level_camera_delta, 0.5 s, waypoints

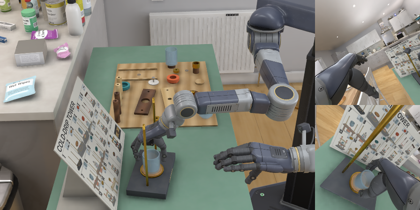R -54 927 1118, 0 100 0, -98 0 18, 70, tips 15 4 125, 24 89 126, 6 89 126, -10 41 64, -21 39 58. L 166 724 817, -71 69 12, 70 71 9, 96, tips 15 12 123, 21 -106 124, 4 -106 125, -13 -107 122, -28 -104 102. Base. Camera 1013, -2 54 84, 100 3 0

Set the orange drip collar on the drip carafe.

R538456494500500500501t500500500i499500500m500500500r500499503l500500501 L500500500500500500500 B500500500
